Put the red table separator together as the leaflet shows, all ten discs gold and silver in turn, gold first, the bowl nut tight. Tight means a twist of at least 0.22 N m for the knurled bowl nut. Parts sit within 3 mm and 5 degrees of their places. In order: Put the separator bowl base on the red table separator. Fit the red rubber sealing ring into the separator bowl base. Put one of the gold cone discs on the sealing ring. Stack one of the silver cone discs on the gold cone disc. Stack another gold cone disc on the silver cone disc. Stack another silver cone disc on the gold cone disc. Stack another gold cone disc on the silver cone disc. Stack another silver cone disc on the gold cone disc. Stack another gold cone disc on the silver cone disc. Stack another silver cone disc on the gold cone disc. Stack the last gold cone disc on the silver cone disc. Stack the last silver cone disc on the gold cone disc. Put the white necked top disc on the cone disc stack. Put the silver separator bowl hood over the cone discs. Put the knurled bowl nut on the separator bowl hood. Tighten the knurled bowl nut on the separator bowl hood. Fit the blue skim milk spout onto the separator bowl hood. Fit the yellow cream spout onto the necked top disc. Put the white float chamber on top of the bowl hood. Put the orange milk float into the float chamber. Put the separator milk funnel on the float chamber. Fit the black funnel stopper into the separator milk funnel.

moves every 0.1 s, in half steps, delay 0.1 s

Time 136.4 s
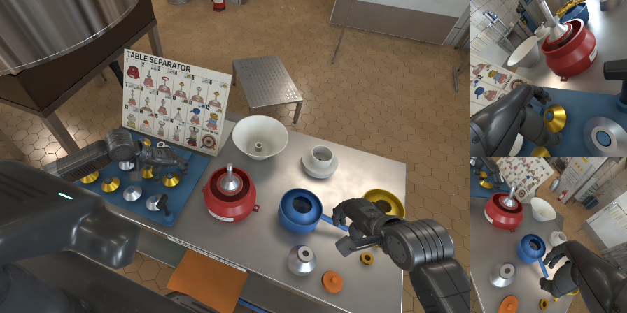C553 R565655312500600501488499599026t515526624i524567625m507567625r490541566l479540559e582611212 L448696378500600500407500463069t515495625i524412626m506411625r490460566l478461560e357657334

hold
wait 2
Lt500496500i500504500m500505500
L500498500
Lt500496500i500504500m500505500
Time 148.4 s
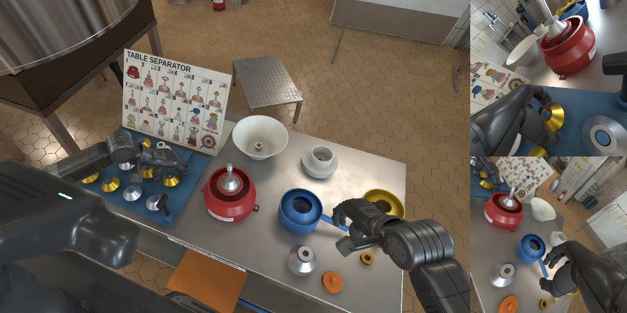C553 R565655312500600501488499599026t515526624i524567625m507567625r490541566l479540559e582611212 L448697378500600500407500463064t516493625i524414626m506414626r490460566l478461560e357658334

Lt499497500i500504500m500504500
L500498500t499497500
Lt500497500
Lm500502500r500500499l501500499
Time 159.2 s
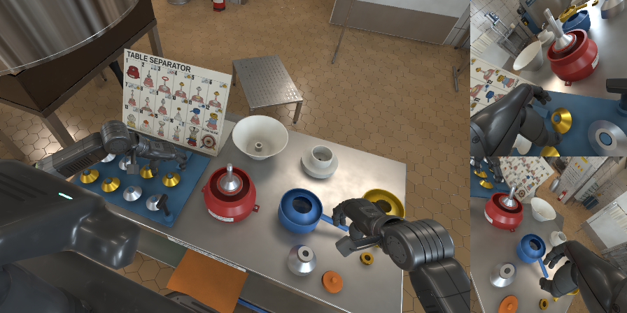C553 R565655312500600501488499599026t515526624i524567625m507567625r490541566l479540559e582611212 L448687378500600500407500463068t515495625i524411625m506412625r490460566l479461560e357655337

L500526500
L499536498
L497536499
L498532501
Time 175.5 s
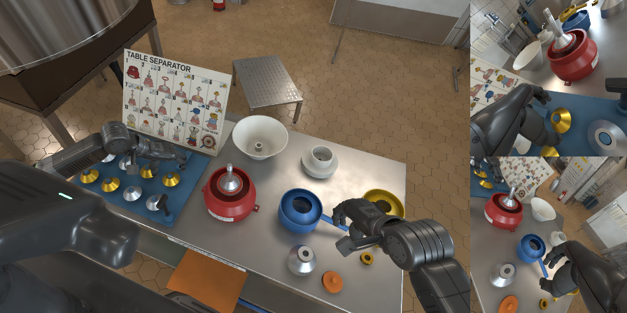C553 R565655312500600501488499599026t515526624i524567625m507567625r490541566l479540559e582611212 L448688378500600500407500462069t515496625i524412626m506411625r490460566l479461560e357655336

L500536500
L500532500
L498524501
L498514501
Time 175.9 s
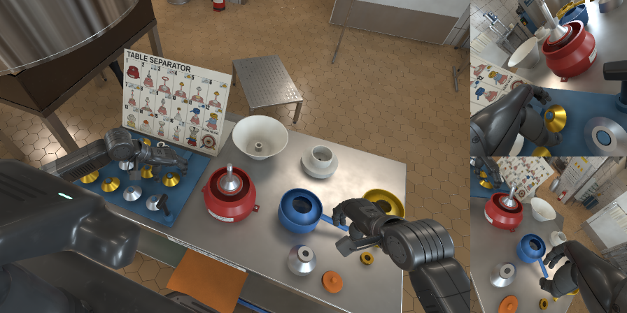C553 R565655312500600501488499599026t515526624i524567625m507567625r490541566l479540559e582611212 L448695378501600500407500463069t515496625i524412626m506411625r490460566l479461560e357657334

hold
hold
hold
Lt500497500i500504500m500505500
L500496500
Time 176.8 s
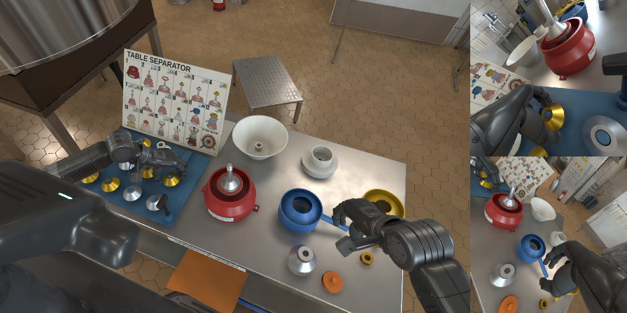C553 R565655312500600501488499599026t515526624i524567625m507567625r490541566l479540559e582611212 L448697378501600500407501463059t515492625i524418626m506418625r490460566l479461560e357658334

Lt500497500m500501500
Lt500498500i500502500m500502500r500500499l500500499
Lr500499498l500500498
Lt500498500
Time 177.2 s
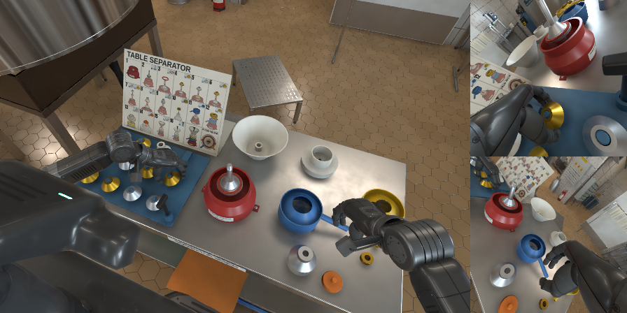C553 R565655312500600501488499599026t515526624i524567625m507567625r490541566l479540559e582611212 L448697378501600500407501463055t515489625i524419626m506419625r490460565l479461559e357658334

Lr500500498l500500498
hold
hold
hold
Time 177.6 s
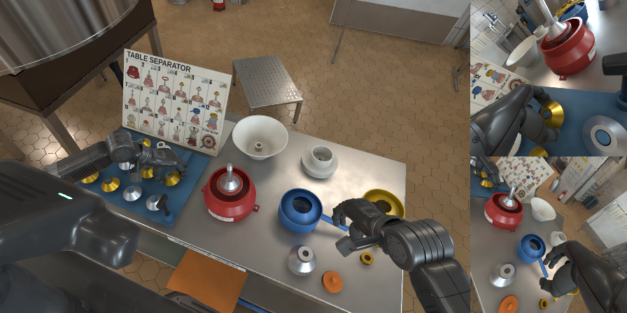C553 R565655312500600501488499599026t515526624i524567625m507567625r490541566l479540559e582611212 L448697378501600500407501463053t515488625i524420626m506420625r490460563l478461557e357658334

Lt500501500i500498500m500498500r500500501l501500501
Lt500505500i500494500m500494500r500500502l501500502
Lt500507500i500492500m500492500
Lt500506500i500494500r500500502l500500502
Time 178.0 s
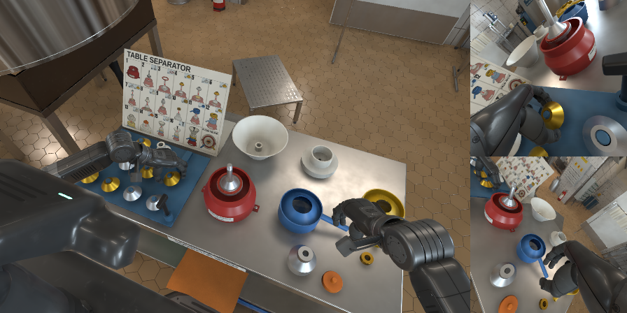C553 R565655312500600501488499599026t515526624i524567625m507567625r490541566l479540559e582611212 L448697378501600500407501463060t515490625i524416626m506416625r490460564l479461558e357658334

hold
hold
hold
L500478500
L498458501
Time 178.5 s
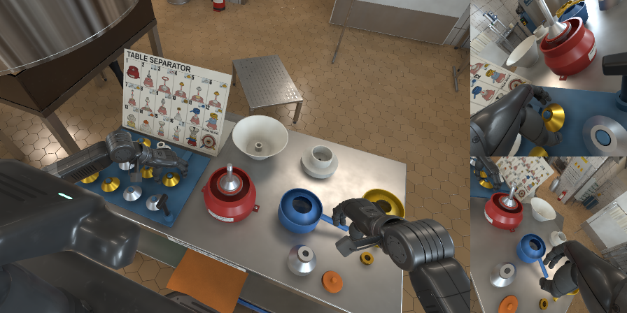C553 R565655312500600501488499599026t515526624i524567625m507567625r490541566l479540559e582611212 L448697378501600500407500463068t515495625i524412626m506412625r490460566l479461560e357658334

L498450501
L497458499
L498474501
hold
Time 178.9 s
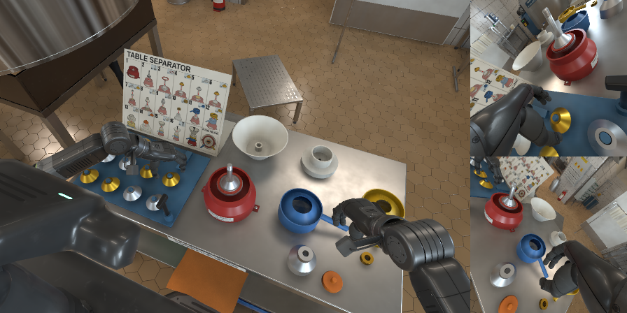C553 R565655312500600501488499599026t515526624i524567625m507567625r490541566l479540559e582611212 L448687378501600500407501463068t515495625i524412626m506412625r490460566l479461560e357655336

L500498500
hold
L500500500
L500512500
L500526500
L500534500501498502500
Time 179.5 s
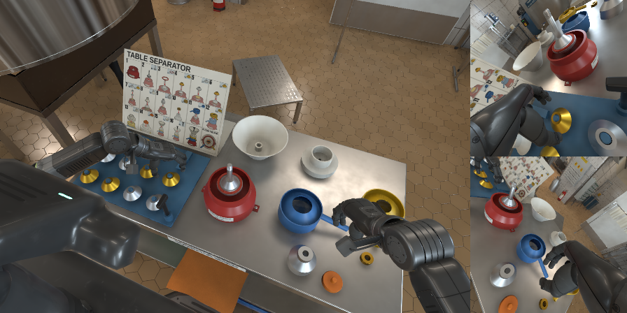C553 R565655312500600501488499599026t515526624i524567625m507567625r490541566l479540559e582611212 L448687378501600500407501463068t515495625i524412626m506412625r490460566l479461560e357655336

L497536499
L499530498
L499524498
L500514500
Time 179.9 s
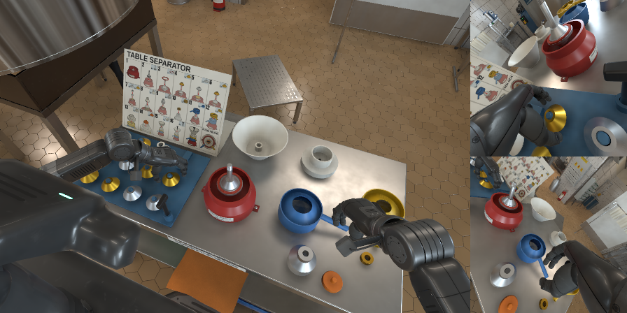C553 R565655312500600501488499599026t515526624i524567625m507567625r490541566l479540559e582611212 L448695377500600500407500462068t515495625i524412626m506412625r490460566l479461560e357657334

hold
hold
hold
Lt500496500i500504500m500505500
L498500501
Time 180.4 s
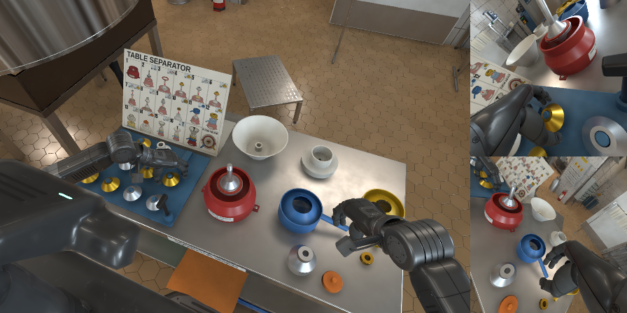C553 R565655312500600501488499599026t515526624i524567625m507567625r490541566l479540559e582611212 L448697377500600500407500462068t515495625i524412626m506412625r490460566l479461560e357658334

Li500504500m500505500
Lt500497500i500504500m500503500
L498498501t500497500
Lt500497500
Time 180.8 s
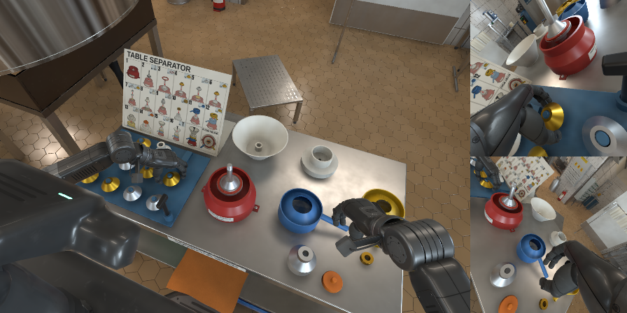C553 R565655312500600501488499599026t515526624i524567625m507567625r490541566l479540559e582611212 L448697378500600500407500463058t515491625i524418626m506418625r490460566l479461560e357658334

Lm500502500l500500499
Li500501500r500500498l500500498
Lm500501500r499500500l501500500
Lm500499500r500500501l500500501
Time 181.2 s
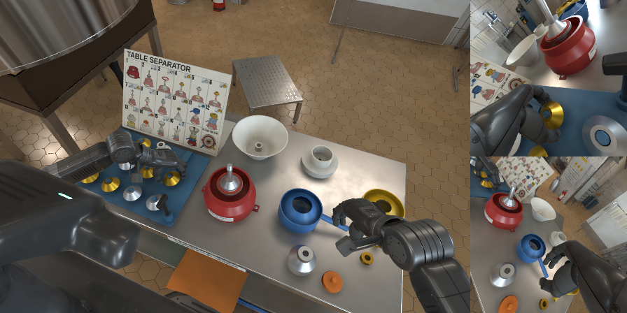C553 R565655312500600501488499599026t515526624i524567625m507567625r490541566l479540559e582611212 L448697378500600500407500463055t515489625i524419626m506419625r490460565l479461559e357658334

Lr500500501l500500501
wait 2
Lt500505500i500493500m500494500
Lt500507500i500492500m500493500
Lm500494500
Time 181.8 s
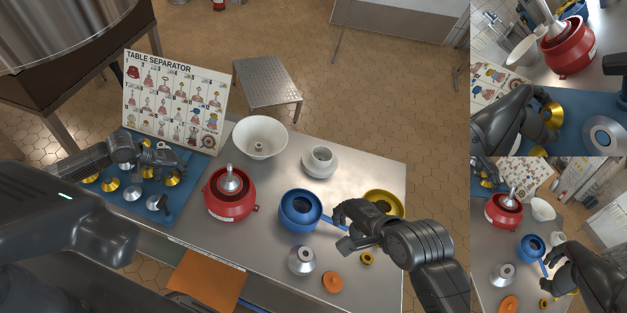C553 R565655312500600501488499599026t515526624i524567625m507567625r490541566l479540559e582611212 L448697378500600500407500462061t515491625i524415626m506415626r490460566l479461559e357658334

hold
hold
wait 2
L500478500
L500456500
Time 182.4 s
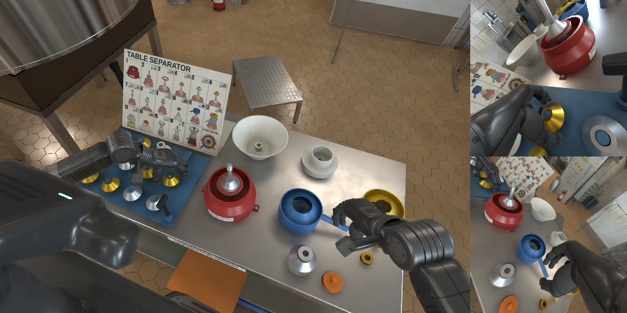C553 R565655312500600501488499599026t515526624i524567625m507567625r490541566l479540559e582611212 L448697378500600500407500463069t515495625i524411626m506411625r490460566l479461559e357658334

L500450500
L499458498
L498474501
L498490501
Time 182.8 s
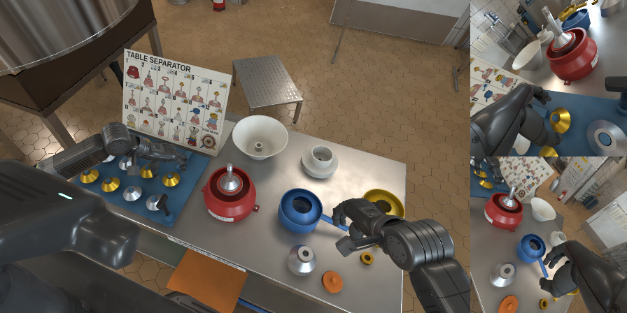C553 R565655312500600501488499599026t515526624i524567625m507567625r490541566l479540559e582611212 L448688377500600500407500462069t515495625i524411626m506411625r490460566l479461559e357655336

hold
hold
L500512500
L500524500
L498534501
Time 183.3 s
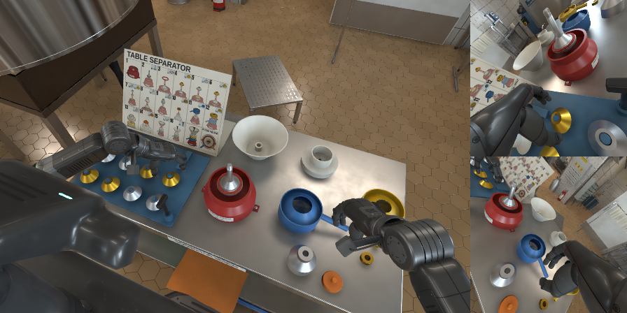C553 R565655312500600501488499599026t515526624i524567625m507567625r490541566l479540559e582611212 L448687378500600500407500462069t515495625i524411626m506411625r490460566l479461559e357655336

L497536499
L499532498
L500524500
L498514501
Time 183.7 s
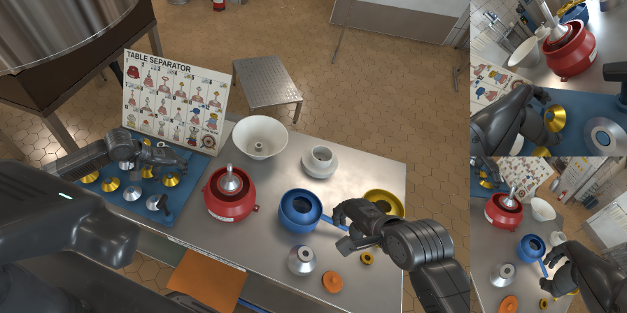C553 R565655312500600501488499599026t515526624i524567625m507567625r490541566l479540559e582611212 L448695377500600500407500463069t515495625i524411626m506411625r490460566l479461559e357657334

hold
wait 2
L500498500t500497500i500504500m500505500
hold
Lt500497500i500504500m500505500
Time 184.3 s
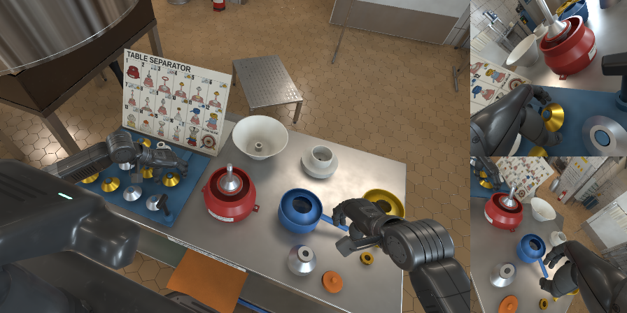C553 R565655312500600501488499599026t515526624i524567625m507567625r490541566l479540559e582611212 L448697377500600500407500462068t515495625i524412626m506412626r490460566l479461559e357658334

Lt500497500i500504500m500504500
Lt500497500
Lt500497500
Lt500497500i500501500
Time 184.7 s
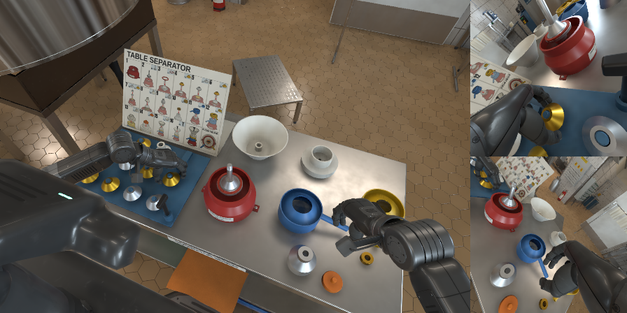C553 R565655312500600501488499599026t515526624i524567625m507567625r490541566l479540559e582611212 L448697377500600500407500462058t515491625i523418626m506418626r490460566l479461559e357658334

Lt500498500i500501500m500501500
Li500502500r500500498l500500499
Li500501500r499500500l501500500
Lt500499500m500499500r500500501
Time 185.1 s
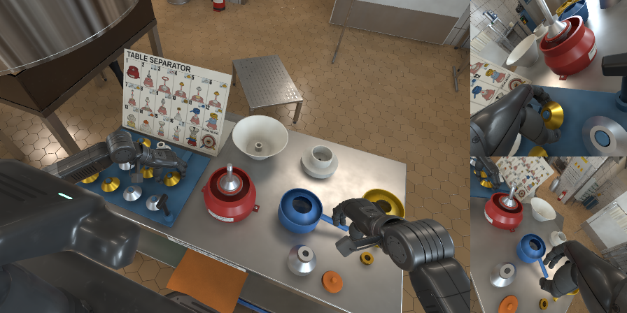C553 R565655312500600501488499599026t515526624i524567625m507567625r490541566l479540559e582611212 L448697377500600500407500463055t515489625i523419626m506419626r490460565l478461559e357658334

Li500499500r500500501l500500501
hold
hold
Lt500505500i500494500m500494500
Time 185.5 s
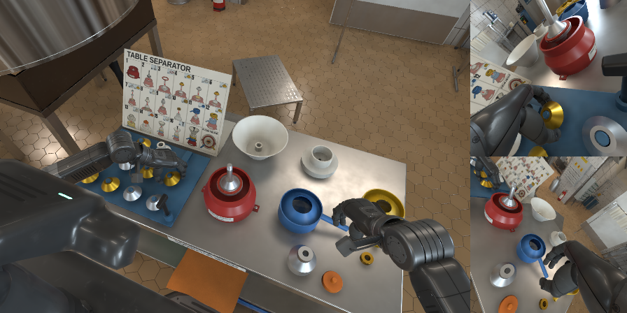C553 R565655312500600501488499599026t515526624i524567625m507567625r490541566l479540559e582611212 L448697377500600500407500463055t515488625i523419626m506419626r490460566l479461560e357658334

Lt500507500i500493500m500493500
hold
hold
hold
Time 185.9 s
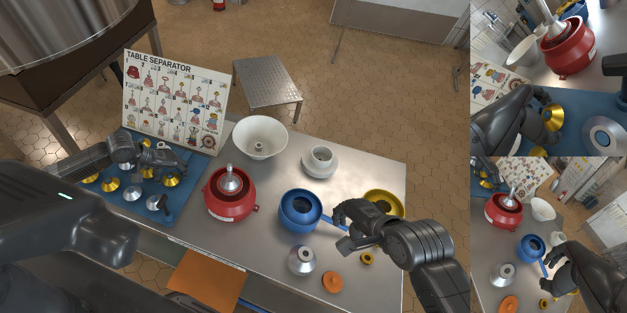C553 R565655312500600501488499599026t515526624i524567625m507567625r490541566l479540559e582611212 L448697377500600500407500463066t515494625i524413626m506413626r490460566l478461560e357658334

hold
L500478500
L500458500
L498450501
L497458499
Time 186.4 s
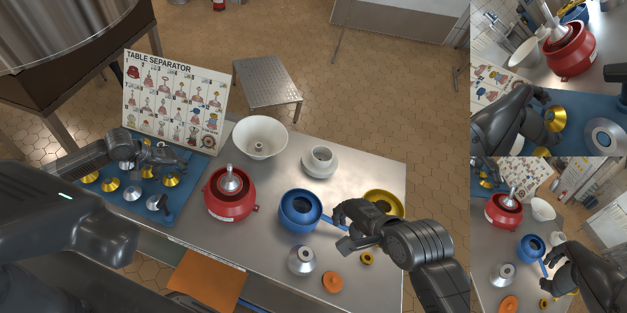C553 R565655312500600501488499599026t515526624i524567625m507567625r490541566l479540559e582611212 L448693378500600500407500463068t515495625i524412626m506412626r490460566l478461560e357657335

L498474501
hold
hold
L500498500
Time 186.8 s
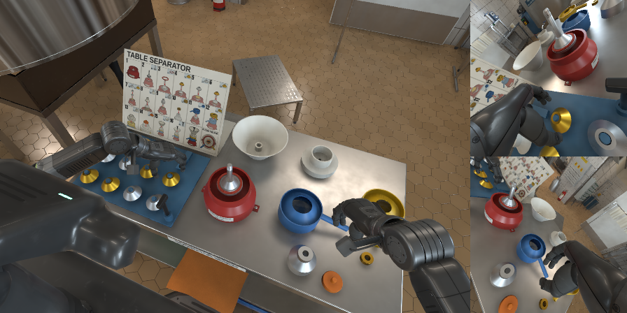C553 R565655312500600501488499599026t515526624i524567625m507567625r490541566l479540559e582611212 L448687378500600500407500462068t515495625i524412626m506412626r490460566l478461560e357655336

L500500500
L500512500
L498524501
L497532499
L499536498
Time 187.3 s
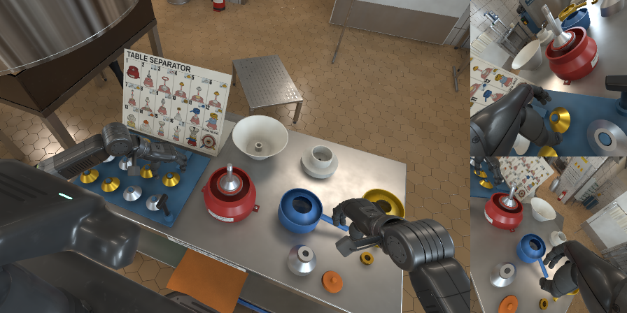C553 R565655312500600501488499599026t515526624i524567625m507567625r490541566l479540559e582611212 L448689378500600500407500462068t515495625i524412626m506412626r490460566l478461560e357655336

L500532500
L500524500499500498500
L498514501
L498504501500500500500
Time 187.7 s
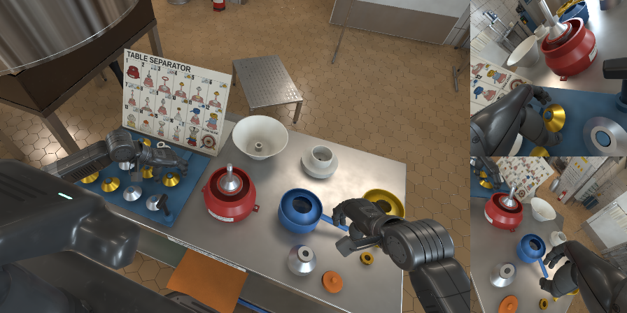C553 R565655312500600501488499599026t515526624i524567625m507567625r490541566l479540559e582611212 L448696377500600500407500463068t515495625i524412626m506412626r490460566l478461560e357658334

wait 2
L500498500t500498500i500502500m500503500
Lt500496500i500504500m500505500
Lm500505500
Lt500497500i500504500m500504500
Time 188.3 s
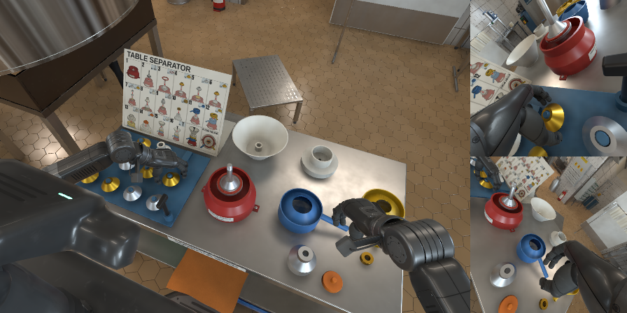C553 R565655312500600501488499599026t515526624i524567625m507567625r490541566l479540559e582611212 L448697377500600500407500463064t515494625i523414626m506414626r490460566l478461560e357658334

Lt500497500i500504500
Lt500497500
Lt500497500
Lm500502500r500500499l501500499
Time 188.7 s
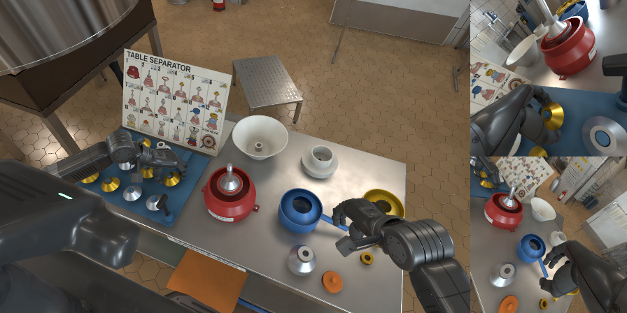C553 R565655312500600501488499599026t515526624i524567625m507567625r490541566l479540559e582611212 L448697377500600500407500463057t515490625i523419626m506418626r490460566l478461560e357658334

Lt500499500m500501500r500499500l501500500
Lt500498500i500501500m500501500r500500499l500500499
Lt500499500i500500499m500499500r500500501l500500501
Ll500500501
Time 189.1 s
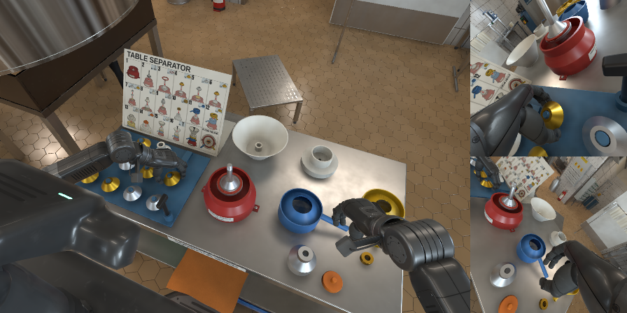C553 R565655312500600501488499599026t515526624i524567625m507567625r490541566l479540559e582611212 L448697377500600500407500463054t515488625i523419626m506419626r490460566l479461559e357658334

Li500499500l501500500
hold
hold
Lt500506500i500495500m500494500
Lt500507500i500493500m500493500
